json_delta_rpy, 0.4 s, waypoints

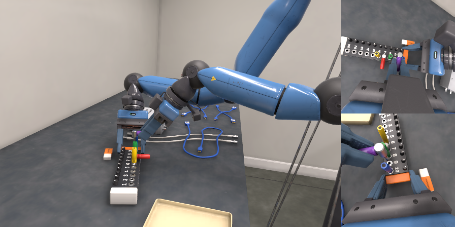R 515 -355 28, 22 54 -81, 93 -36 0, 60. L 493 -302 101, 51 -30 -80, -37 -92 11, 12. Camera 732 335 375, -43 -85 -30, -90 43 6

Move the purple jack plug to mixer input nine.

{"right": {"position": {"x": -0.1, "y": 3.2, "z": -12.2}, "rotation": {"roll": -0.8, "pitch": 0.8, "yaw": 0.0}, "grip": 0.51}, "left": {"position": {"x": 0.9, "y": 0.2, "z": -17.5}, "rotation": {"roll": 0.0, "pitch": 0.1, "yaw": 0.0}, "grip": 0.00}}
